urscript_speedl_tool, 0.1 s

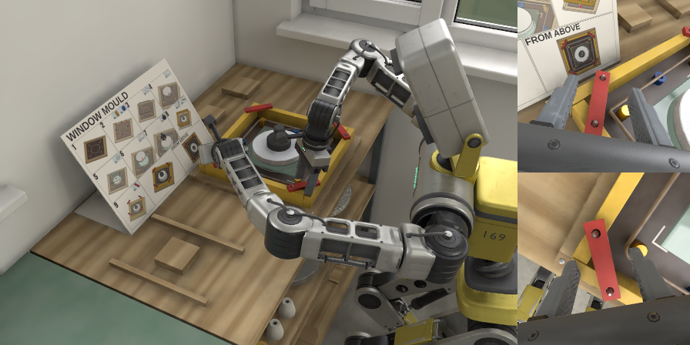R 102 919 1055, -17 98 -5, -31 0 95, 55. L -138 888 1166, -28 52 81, 95 0 32, 55. Base. Camera 1773, -1 64 77, 100 2 0

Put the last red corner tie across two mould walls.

speedl(in_tool([-0.003, 0.016, -0.068, -0.02, 0.00, 0.09]), a=5) # right
rq_move(128) # right
speedl(in_tool([-0.033, -0.031, -0.054, 0.15, 0.01, -0.10]), a=5) # left
rq_move(128) # left
set_base([0.000, 0.000, 0.00])
